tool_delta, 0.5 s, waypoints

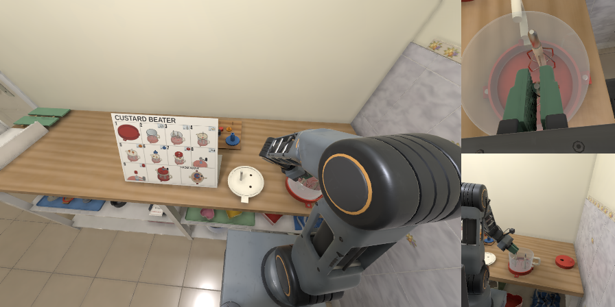R 289 493 324, 81 59 -7, -9 0 -100, 8. Base. Camera 627, 0 76 65, 100 0 0

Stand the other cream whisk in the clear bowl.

R490500507500500500492
